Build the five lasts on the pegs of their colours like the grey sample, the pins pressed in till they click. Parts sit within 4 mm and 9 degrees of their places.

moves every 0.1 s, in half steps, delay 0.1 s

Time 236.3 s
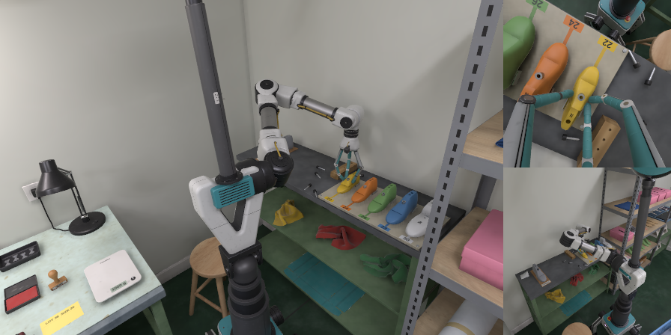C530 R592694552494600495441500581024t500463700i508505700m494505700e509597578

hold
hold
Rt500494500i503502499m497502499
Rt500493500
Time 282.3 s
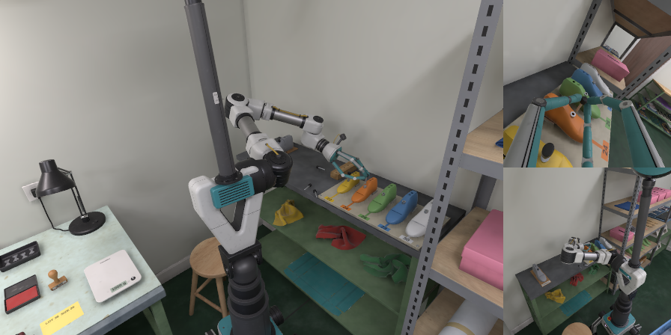C530 R604678530566537435431499428008t500482700i505504699m495504698e474609576

R498508499
R499510502503500499500
R500512500503500499500
R500512500
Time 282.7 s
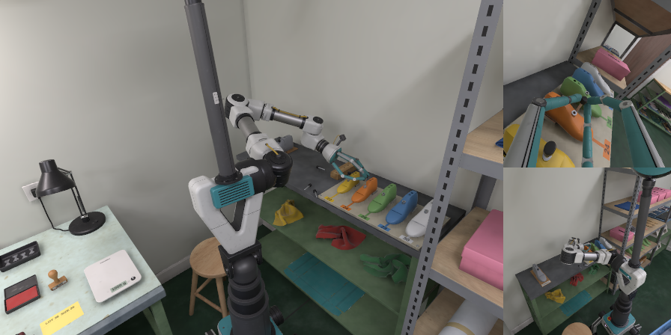C530 R604680530567538436430500428008t500482700i505504699m495504698e475609576

R499510497
hold
R499502497
hold
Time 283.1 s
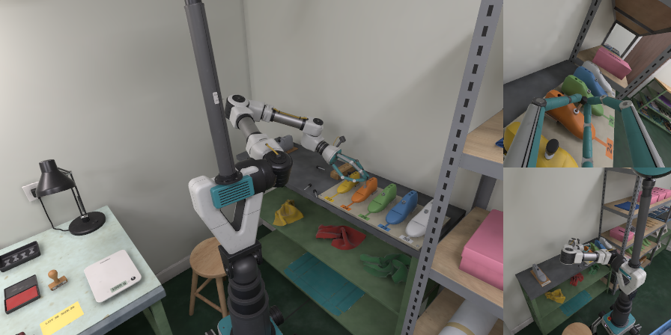C530 R604682530567538436430500428008t500482700i505504699m495504698e475610576

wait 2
R499500497
R499504497
R501510498
R501512498
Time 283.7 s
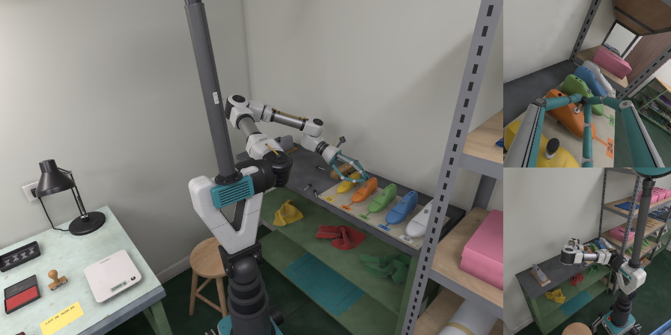C530 R604683530567538436430500428008t500482700i505504699m495504698e475611577

R501512498
R501510498
hold
hold
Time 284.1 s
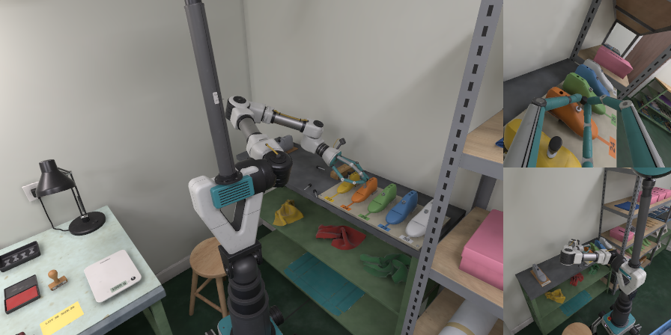C530 R604684531567538436431500428007t500481700i505503699m496503698e476612577

hold
hold
Rt500493500i504503499m495503499
Rt500494499
Ri504503499
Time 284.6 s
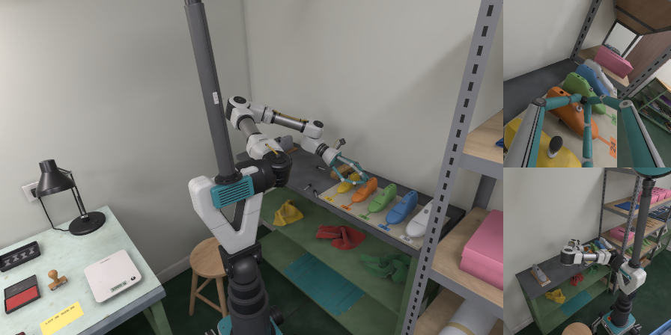C530 R604685531567538436431500428014t500477700i508505698m493505697e476612578

Rt500496499i506504500m493504500
Rt500499500i507504501m493503502
Ri505503502
Rt500502500
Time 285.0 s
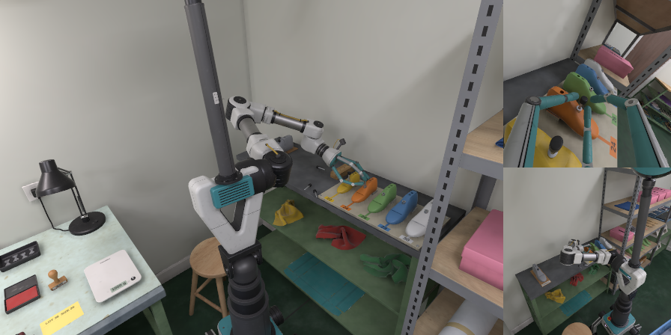C530 R604685531567538436431500428028t500475699i515509699m485509699e476612578

Rt500501500
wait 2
R499494497
R499488497
R498478499
R497466501505502498500
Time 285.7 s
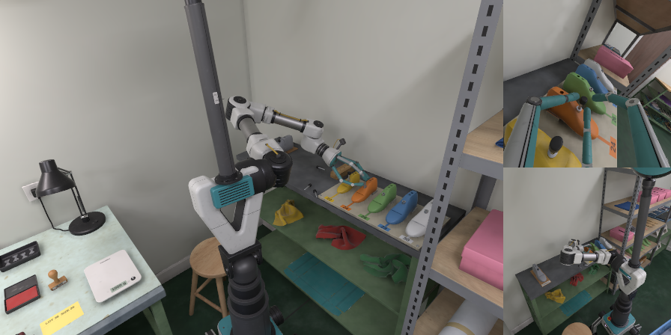C530 R604684531567538436431500428028t500475699i515509699m485509699e475612577

R495456509511506494500
R491450518522512487500
R484448530533518481500
R480448542544524474500
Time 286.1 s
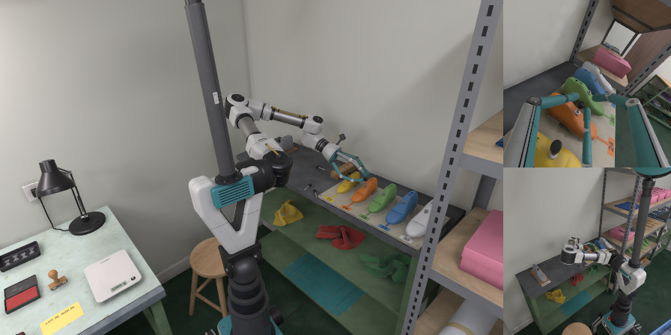C530 R603678533566540436428508431028t500475699i515509699m485509699e473608575

R474450552553530469500e470490482
R471454560560536465500e473494486
R469458565566540463500
R468462567566544463500
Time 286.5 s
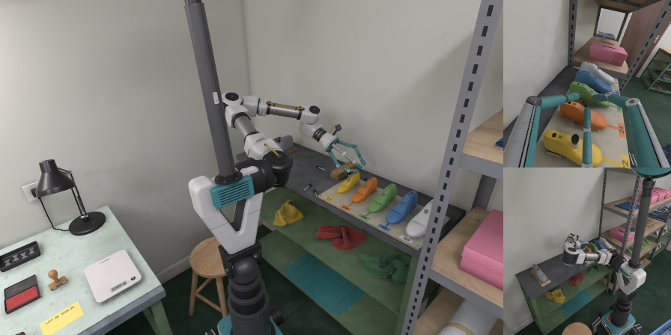C530 R599671541563547438422537450028t500475699i515509699m485509699e468606571

R468468567566546463500
R468476567563548464500
R468484567563550464500
R468488567562552466500
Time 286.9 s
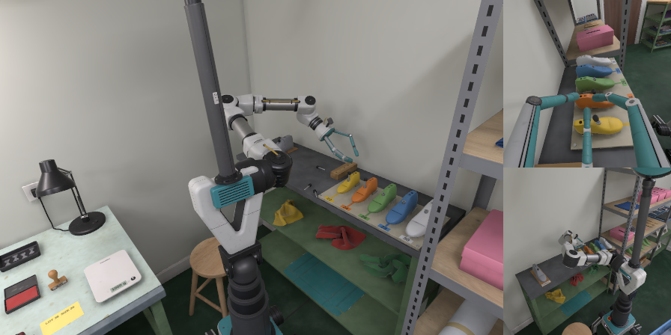C530 R594667552558556441425564487028t500475699i515509699m485509699e464610571

R468492567562552466500e498538512
R468494567560554467500e501536513
R468494567560556467500
R468494567557560468500
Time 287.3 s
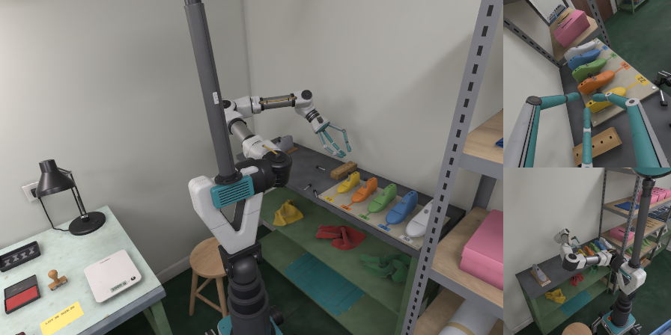C530 R588667565552566446443574535028t500475699i515509699m485509699e463615572

R468494567556562470500
R471494566556562472500
R469500565554564471500e522538521
R469506565553566473500e519534518
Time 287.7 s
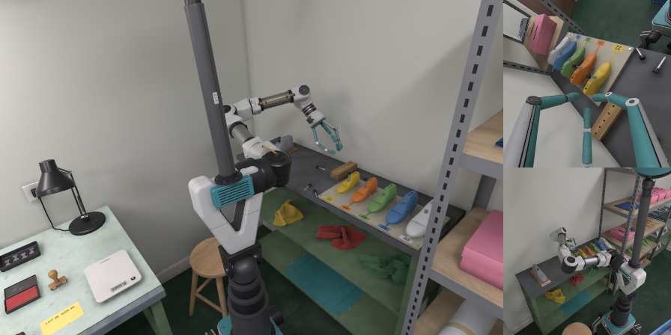C530 R583667574547573450468567567028t500475699i515509699m485509699e464622575

R469520565550568474500
R469534565550568476500
R469554565549570478500
R469574565547570477500
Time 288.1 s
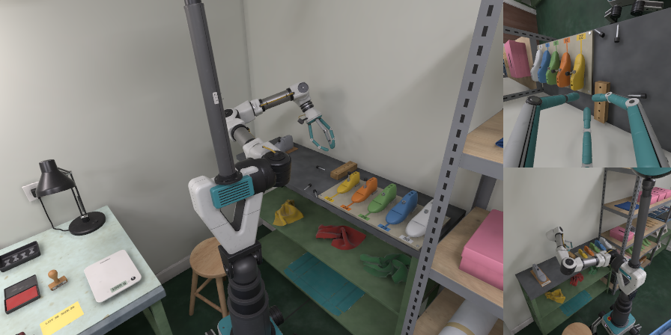C530 R578671586540580455505547588028t500475699i515509699m485509699e467629577

R469588565545570478500
R470596561541568481500e518568513
R473590554536562484500
R479578543532554489500
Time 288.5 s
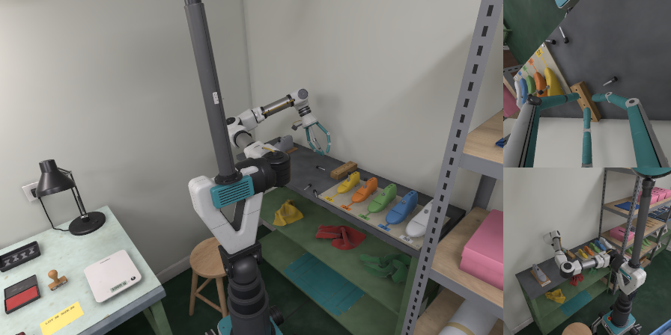C530 R573685596534585460543524587028t500475699i515509699m485509699e469639579

R483560532524542492500
R488542521517528494500
R491522512510516497500
R495510502505508498500
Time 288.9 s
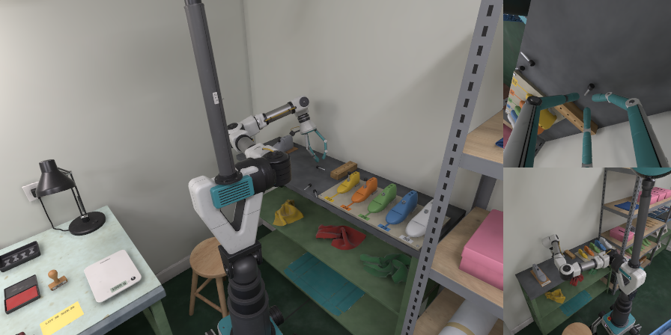C530 R570695602530588464562511578028t500475699i515509699m485509699e470645580

hold
hold
hold
hold
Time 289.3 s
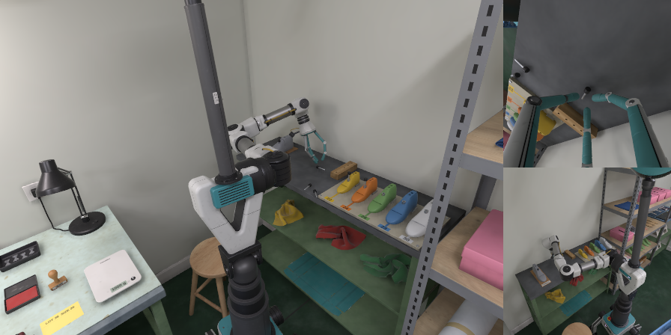C530 R570696603530589465564509576028t500475699i515509699m485509699e470645580

hold
Rt500496500i488492498m512493499
hold
Ri490494499
Rm504498499
hold
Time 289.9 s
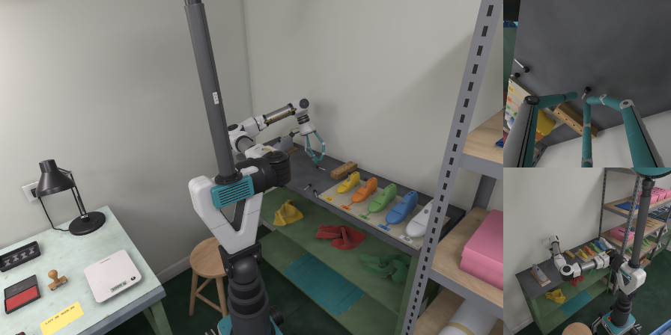C530 R570696603530589465564509576014t500471699i505502699m495503698e470645580

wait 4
R501500498
R501506498
R501516498
R501526498
R499532497
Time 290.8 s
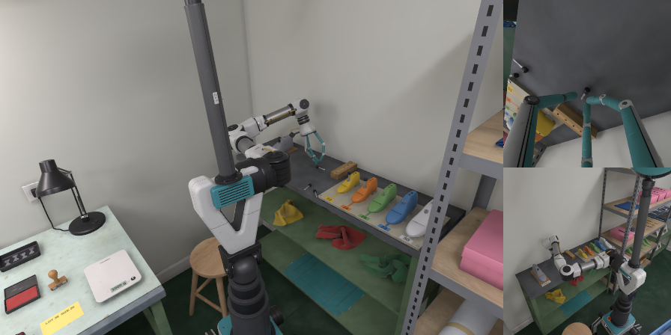C530 R570698603530589465564509576014t500471699i505502699m495503698e470646580

R498532495
R498526495
R498518495
hold
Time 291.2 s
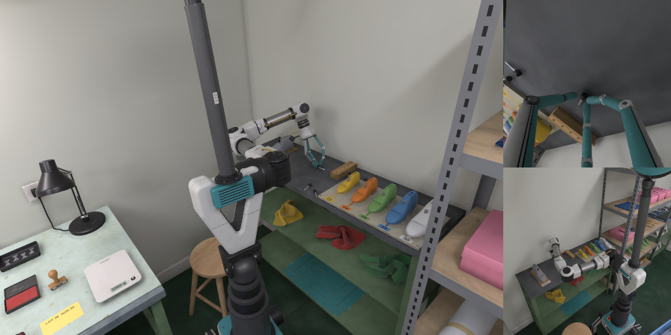C530 R570703603530589464564509576014t500471699i505502699m495503698e470649579

hold
hold
hold
hold
R501498498
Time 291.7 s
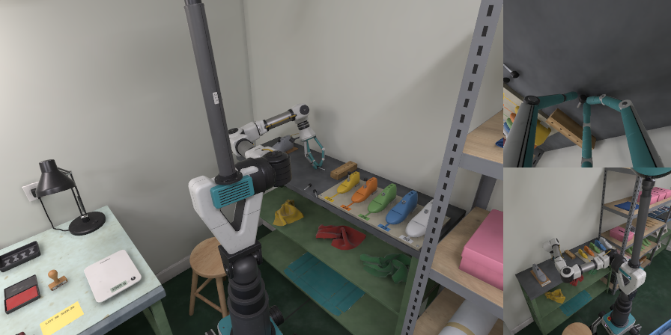C530 R570704603530589465564509576014t500471699i505502699m495503698e470649579

hold
hold
R499498497
hold
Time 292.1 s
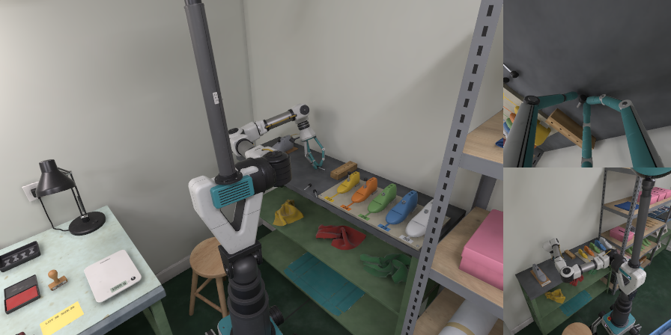C530 R570704603530589465564509576014t500471699i505502699m495503698e470649579

hold
hold
Rt500507500
Rt500506501
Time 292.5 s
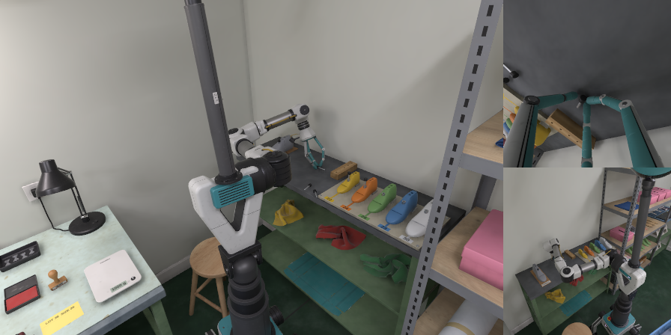C530 R570704603530589465564509576011t500475699i505502699m495503698e470650579

Rt500506501
Rt500507500
Rt500508500
Rt500509499
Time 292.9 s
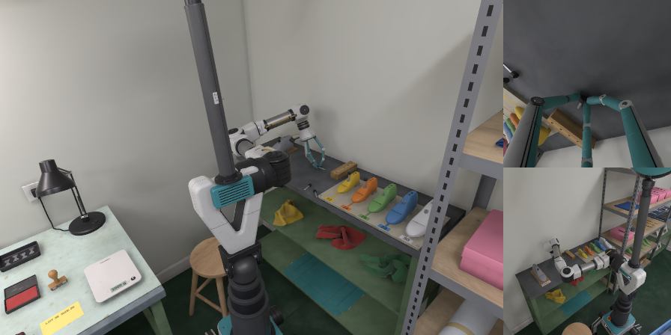C530 R570704603530589465564509576009t500479701i505503699m495503699e470650579

Rt500510498i497498499
Rt500513496i495496498
Rt500513496i493493496m504496499
Ri493491496m507493497
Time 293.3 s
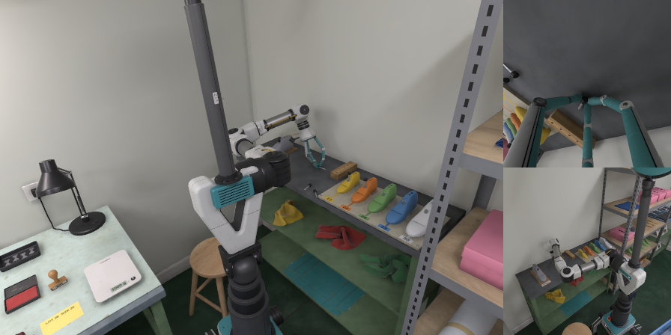C530 R570704603530589465564509576009t500483700i504505699m494505699e470650579

Rt500512496i493488495m507491497
Ri493486495m508489496
hold
hold
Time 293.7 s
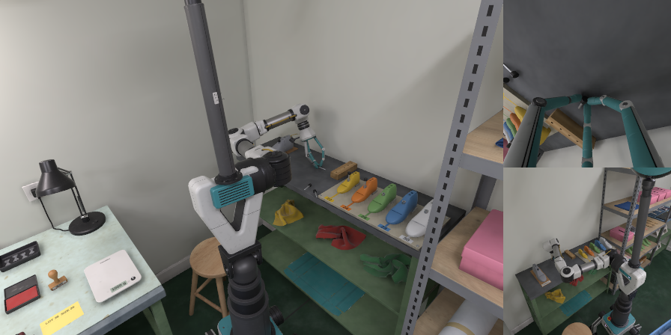C530 R570704603530589465564509576007t500481700i505503699m495503699e470650579

R501490492499496502500
R504478484497490503500
R511460472492478505500
R518440460486468508500e501462503
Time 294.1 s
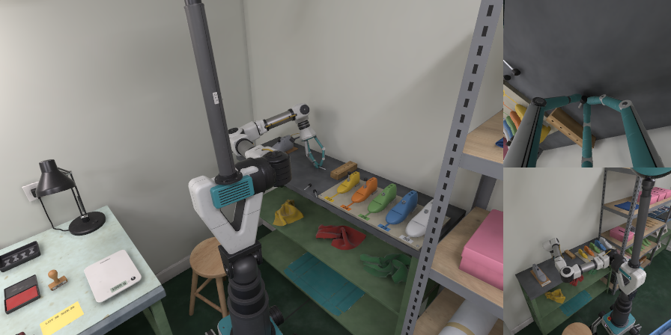C530 R571701600530588464559512580007t500481700i505503699m495503699e469648579

R526418443479456511500e501448503
R533402431473446515500e502436501
R537394420467436519500e502428501
R540394412462432522500e503426499
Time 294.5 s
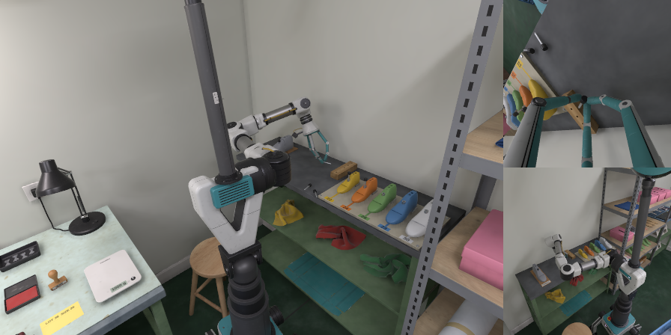C530 R575688592533586462536525590007t500481700i505503699m495503699e468639579

R541406409459428523500e503430497
R544422406457426524500e505430493
R545444404456426526500
R545464404453426527500
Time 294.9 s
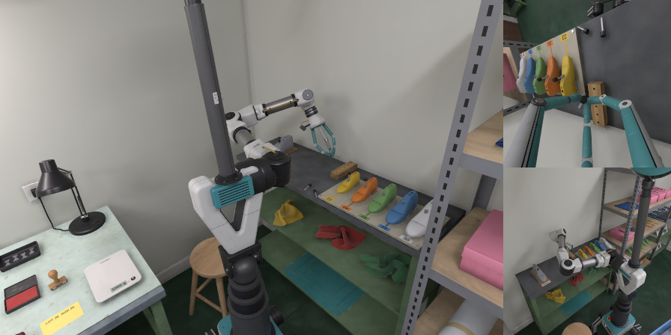C530 R583675578538582458496547588007t500481700i505503699m495503699e468627578

R544482406453428527500
R543492405451428528500
R544496406450430530500e513450494
R545498404449432532500e517442494
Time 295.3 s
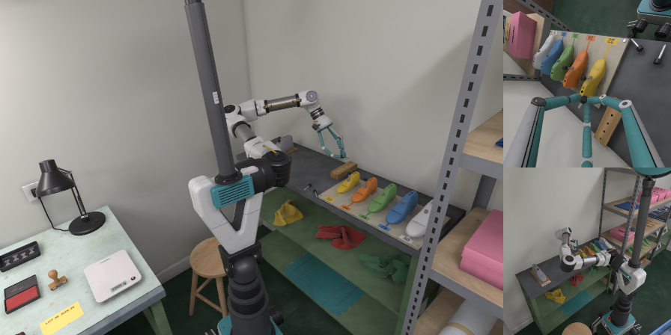C530 R590673563543577453457563565007t500481700i505503699m495503699e468619576

R544500406449432532500
R544500406449434532500
R544502406449434534500
R545502404446436535500
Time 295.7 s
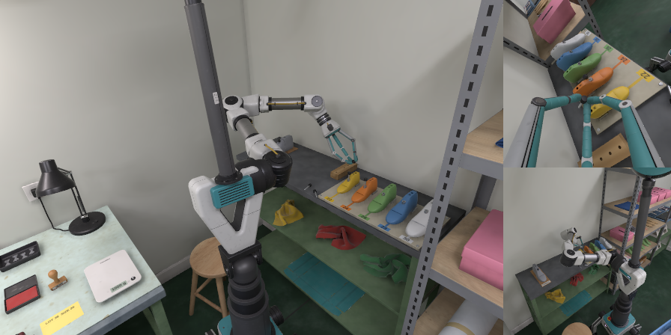C530 R598673548548572449429566526007t500481700i505503699m495503699e472608574

R545506404446436535500
R545510404443438536500
R543514405443440536500e563438492
R544518406443440538500e570444495
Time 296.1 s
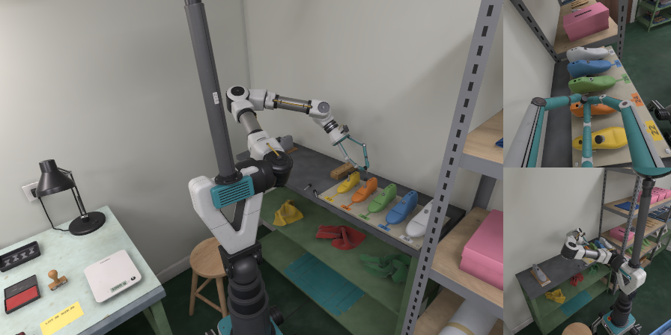C530 R605674533552566446416551481007t500481700i505503699m495503699e480598573

R544518408443444538500e579448496
R542518411445446537500e582462499
R537514420451454533500
R530510432458462527500
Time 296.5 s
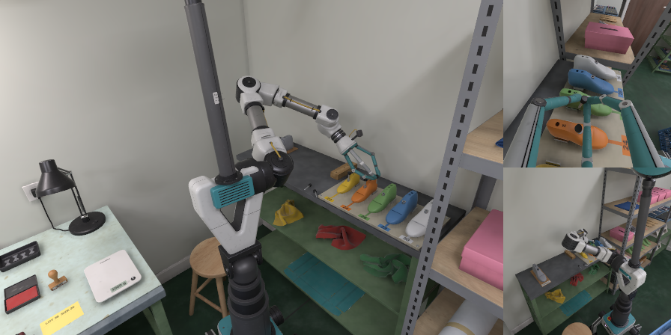C530 R613677518556559443420520443007t500481700i505503699m495503699e492590572

R522504448468472522500
R514500463477480515500
R509498478
R505498487494494504500
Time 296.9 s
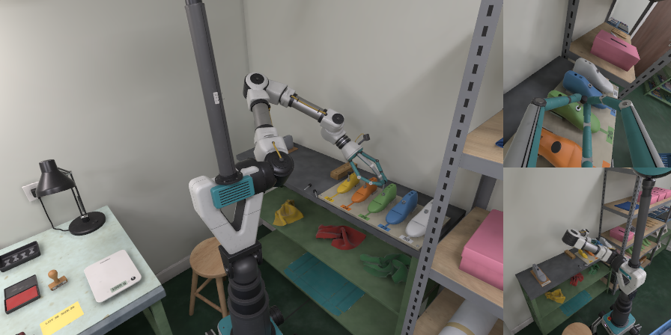C530 R616678513558557442426506433007t500481700i505503699m495503699e498588572

R501498492497498501500
R500498496
hold
hold
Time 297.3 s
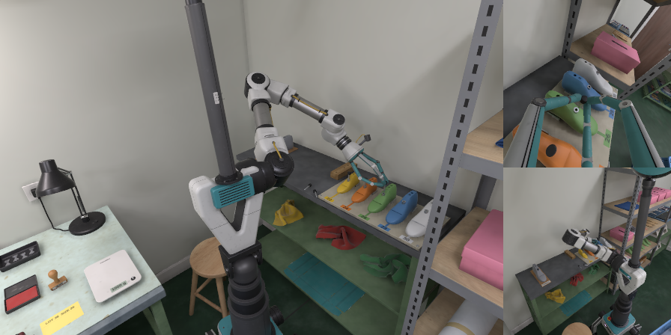C530 R616678512558557441427505432007t500481700i505503699m495503699e498588572

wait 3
R498500499503500499500
R498504499505500498500
R497508501
R498510499505500498500
R498510499
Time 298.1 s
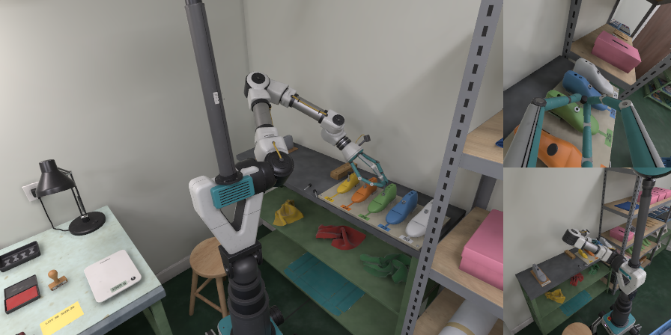C530 R616678513559557443427507432007t500481700i505503699m495503699e498587571

R499510497
hold
hold
hold
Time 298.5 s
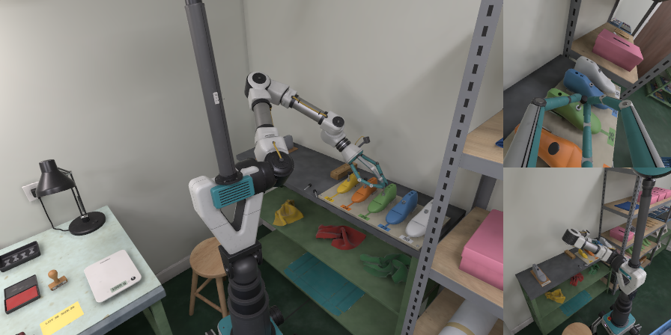C530 R616680513559557443427508432007t500481700i505503699m495503699e499588572

hold
R499500497
R501504498
R500510500
R502514501503498499500
R500512500
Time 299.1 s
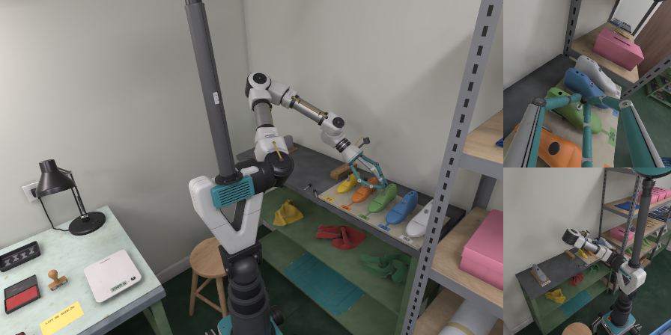C530 R616681513559557443427508432007t500481700i505503699m495503699e500588572

R501510498
R501506498500500500500
R501502498
hold
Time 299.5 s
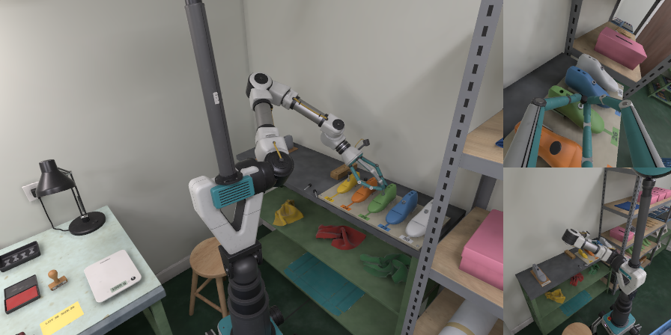C530 R616683514559558444427509432007t500481700i505502699m496503699e500589573

hold
hold
hold
hold
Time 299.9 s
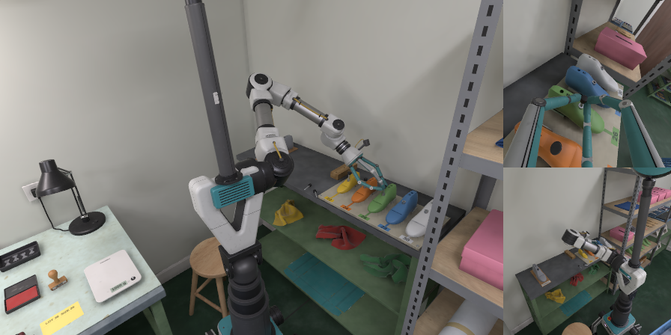C530 R616683514559558444427509432007t500481700i506502699m496503699e500589573

R499500497
hold
hold
hold
Rt500493500i504503499m495503499
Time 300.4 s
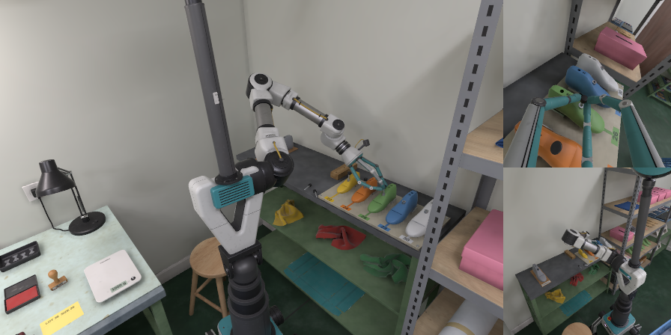C530 R616683514559558444427509432007t500481700i506502699m496502699e500589573

Rt500494499
Ri504503499
Rt500496499i506504500m493504501
Rt500499500i507504501m493504501
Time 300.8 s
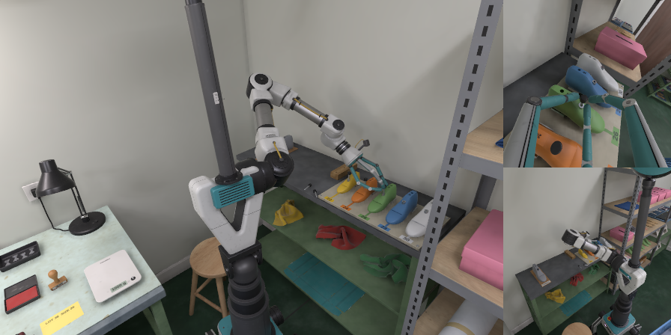C530 R616684514559558444427509432020t500474699i510505697m490506698e501589573

Rt500501500i505504502m495503501
hold
Rm499500501
Rm499500501
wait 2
R499494497
R499490497503502499500
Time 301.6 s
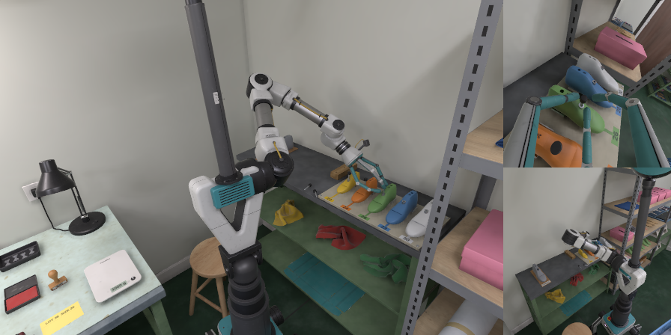C530 R616683514559558444427509432028t500475699i516509699m484509700e501589573

R496484500506506496500
R490480503513512494500
R482474508519522488500
R474470512530530484500
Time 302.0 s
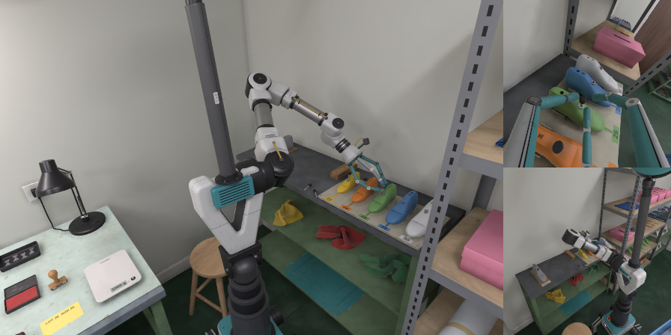C530 R615681515558559444424514437028t500475699i516509699m484509700e498588572

R468466516539540476500
R463466518545548472500
R460464521548556469500
R457466524549562467500
